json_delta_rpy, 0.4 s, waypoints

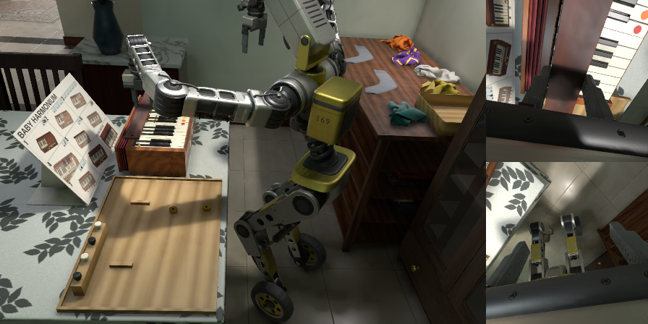R 370 -162 334, 0 0 -100, 0 -100 0, 110. L 498 321 217, 0 0 -100, -81 -58 0, 43. Base. Camera -385 1056 824, 42 -68 -60, -82 -57 6

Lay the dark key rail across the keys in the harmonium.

{"right": {"position": {"x": 0.1, "y": 0.0, "z": -0.1}, "rotation": {"roll": 0.1, "pitch": 0.1, "yaw": 0.0}}, "left": {"position": {"x": 45.3, "y": -56.0, "z": -49.1}, "rotation": {"roll": -0.1, "pitch": -0.4, "yaw": -0.1}, "grip": 0.30}}
